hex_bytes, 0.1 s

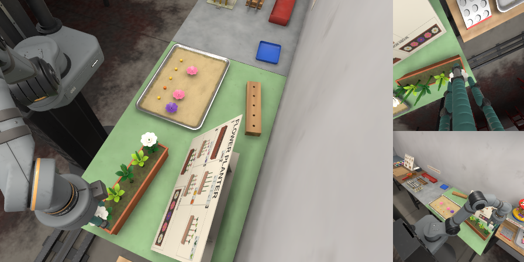R -240 666 108, 0 100 1, -10 1 -99, 49. Base. Camera 871, 3 88 48, 100 -3 0

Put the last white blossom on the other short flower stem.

8027FA818800800800AC9800800800
